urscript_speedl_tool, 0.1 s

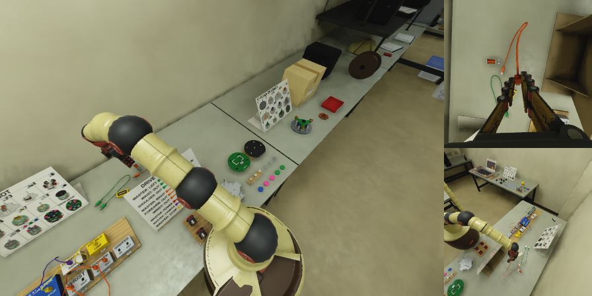R -526 829 530, 10 99 9, 83 -3 -56, 15. Base. Camera 1076, 0 80 61, 100 -1 0

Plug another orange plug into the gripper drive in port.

speedl(in_tool([0.046, -0.004, -0.148, 0.14, 0.90, -0.21]), a=5)
rq_move(255)
set_base([0.000, 0.000, 0.00])
